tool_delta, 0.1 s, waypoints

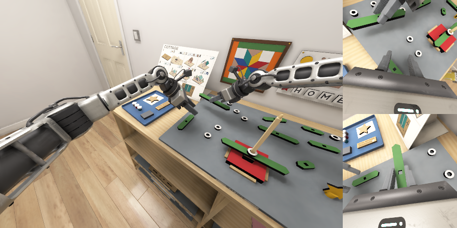R 212 304 488, -43 71 56, 79 0 61, 25. L 98 302 406, 71 71 2, 3 0 -100, 44. Base. Head 1 39. Camera 401, 0 63 77, 100 0 0

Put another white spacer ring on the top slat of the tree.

R500500500500500500475 L500500500500500500500 B500500494 E505500
